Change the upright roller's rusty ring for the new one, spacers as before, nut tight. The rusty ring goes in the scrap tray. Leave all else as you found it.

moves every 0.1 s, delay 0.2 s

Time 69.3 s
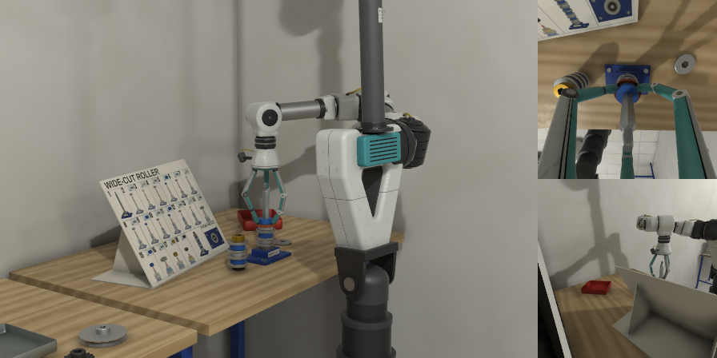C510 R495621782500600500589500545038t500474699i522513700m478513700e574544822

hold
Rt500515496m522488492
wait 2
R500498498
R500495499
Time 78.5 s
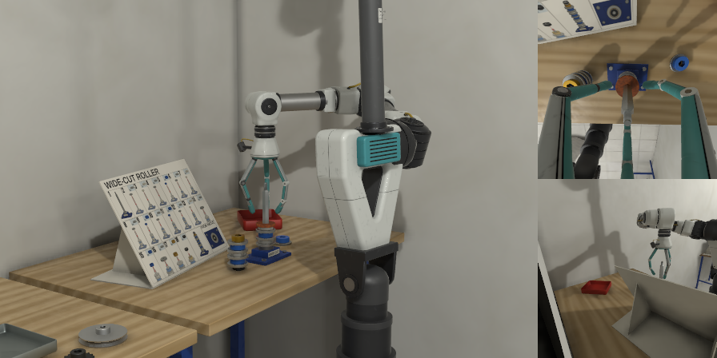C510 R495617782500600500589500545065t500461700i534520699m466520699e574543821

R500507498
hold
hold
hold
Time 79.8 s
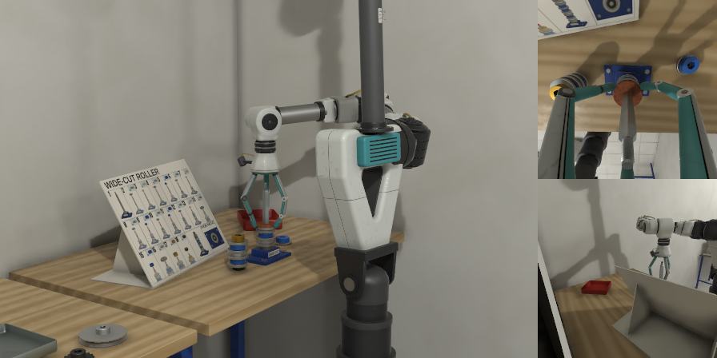C510 R495623782500600500589500545053t500468700i529517700m471517700e574545822

Rt500518495i478487493m522487493
hold
Rm521488494
Rt500516496
hold
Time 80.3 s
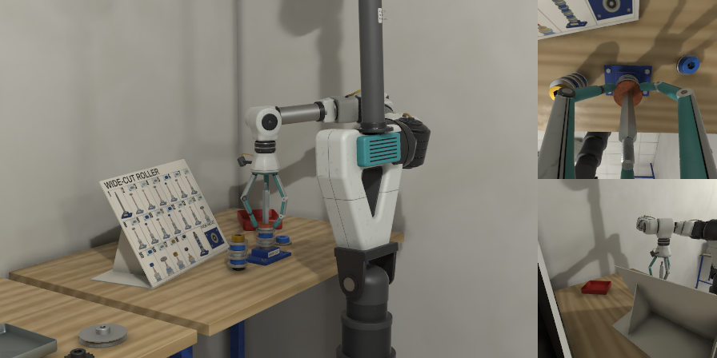C510 R495624782500600499589500545050t500469699i528516699m473516699e574545822

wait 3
R501498499
hold
hold
R501496499
R501491499501500500500
R501479499
R500467499
R500455499e506479497
R500448499
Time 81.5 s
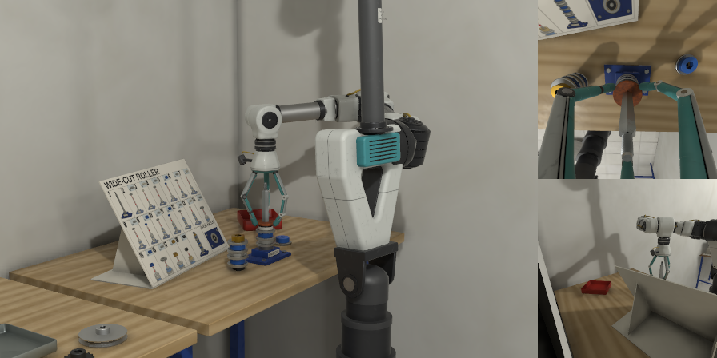C510 R495620782500600500589500545050t500469699i528516699m473516699e575543821

R500445499
R501445499
R501447499
R500451501
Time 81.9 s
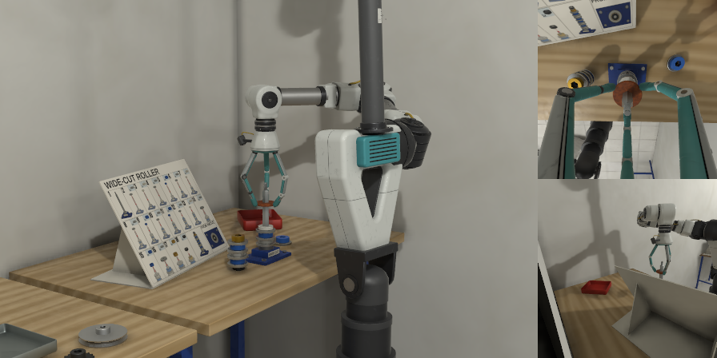C510 R495604782500600500589500545050t500469699i527516699m472516699e575535820

R500460508500501500500
R499470519500502500500
R500480536500504500500e514497500
R500487550500504500500e517500501
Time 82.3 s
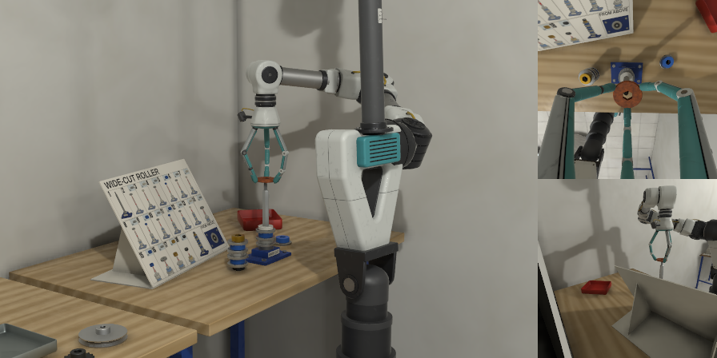C510 R495589784500600500590500544050t500469699i527516699m473516699e576530818

R500492561500505500500
R500496566501504500500
R500498569501505500500
R501500569501504500500
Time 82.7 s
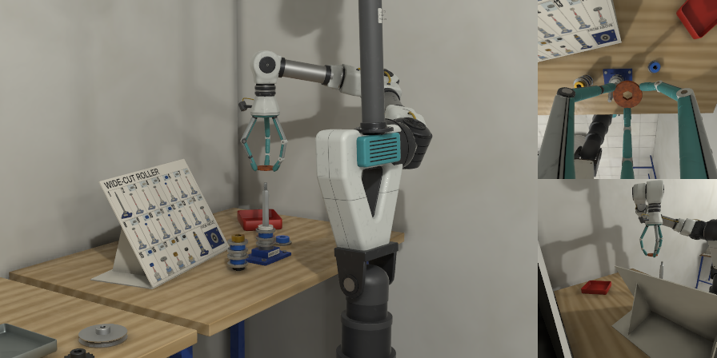C510 R495585801500600499592501540050t500469699i527516699m473516699e580531819

R500502569501504500500
R500504569501504500500
R500507569501505500500
R500510568501505500500
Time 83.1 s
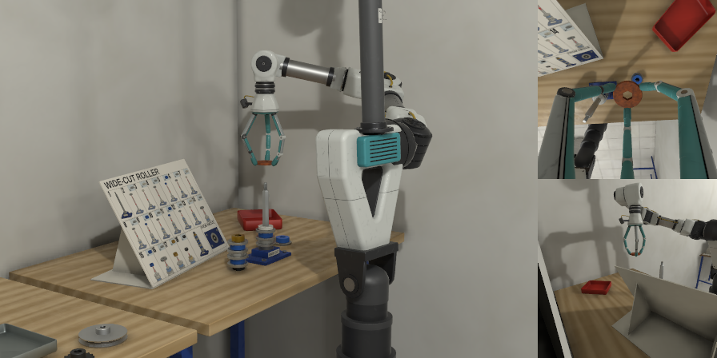C510 R495585825500600499594500535050t500469699i527516699m473516699e581534820

R500513567501505500500
R500516566502504500500
R500522565502504500500
R500527563502504500500
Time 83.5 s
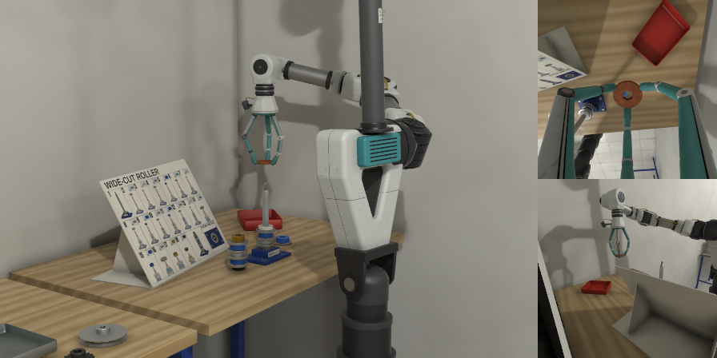C510 R494589848500600499595500530050t500469699i527516699m473516699e576536820

R500535559501504500500
R500541554501504500500
R500549546502504500500
R499554537502505500500
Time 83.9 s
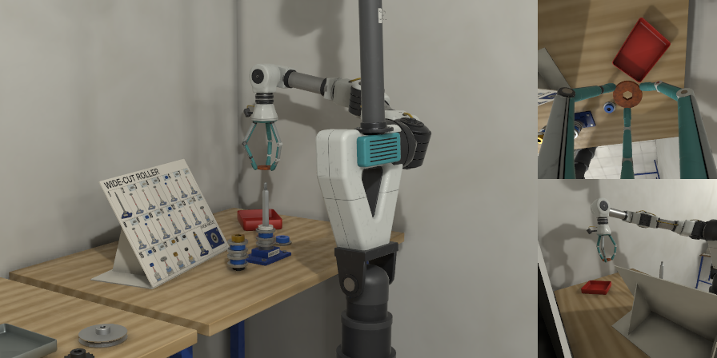C510 R494600870500600499597500526050t500469699i527516699m473516699e565542820

R499558527502505500500
R500557517502505501500
R500546509501504501500
R501531503501503501500
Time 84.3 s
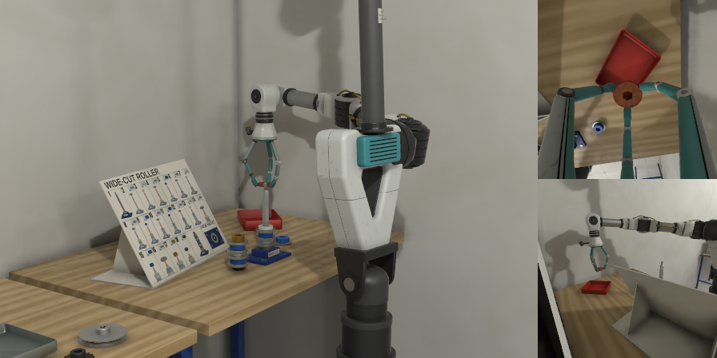C510 R494618883501600499598500520050t500469699i527516699m473516699e557551819

R500516499501502500500
Ri480487494m522489494
hold
hold
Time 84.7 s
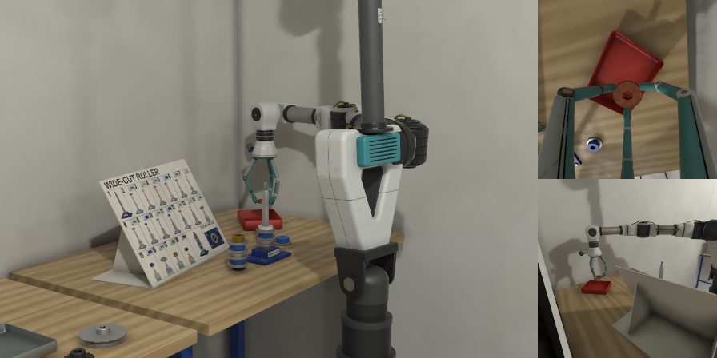C510 R494629885500600500599500517050t500469699i528516699m473516699e556556819

hold
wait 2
R501497496
hold
hold
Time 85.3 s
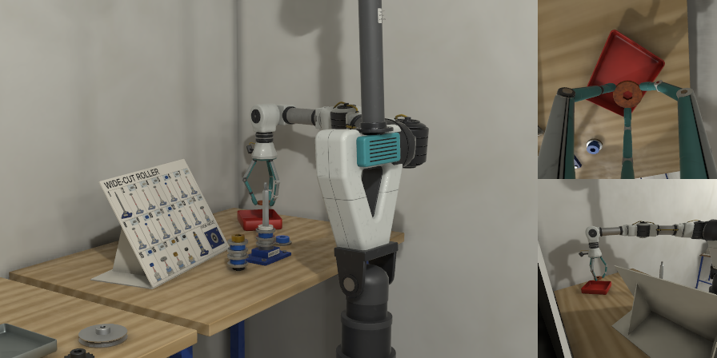C510 R494629885500600500599500517050t500469699i528516699m473516699e556556819

hold
Ri479488494m521488494
hold
hold
R499503496
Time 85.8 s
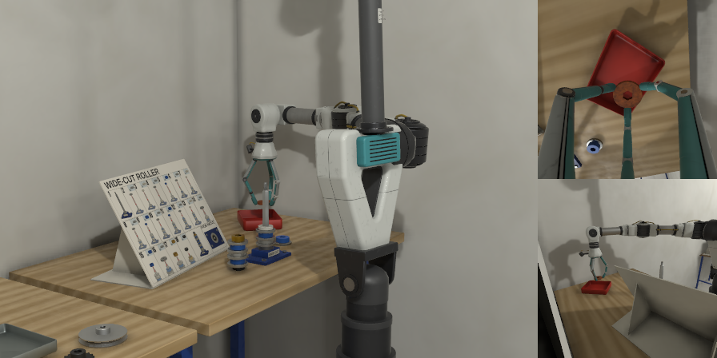C510 R494629884500600500599500517050t500469699i528516699m473516699e557556820

R498510495
R496521495500499500500
R496528495
R497533495
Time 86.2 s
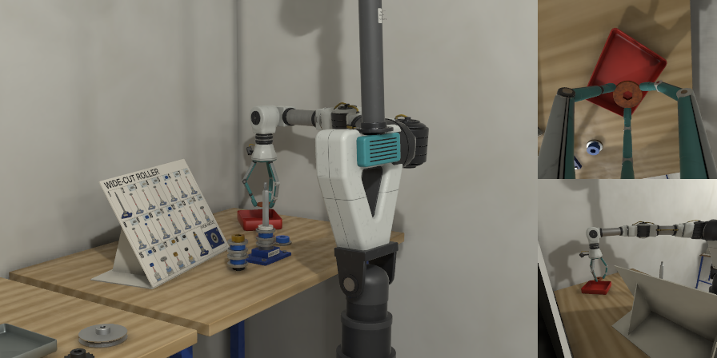C510 R493633884500600500599500517050t500469699i528516699m473516699e557557819

R499532496
R500525497
R500516497
R500507497
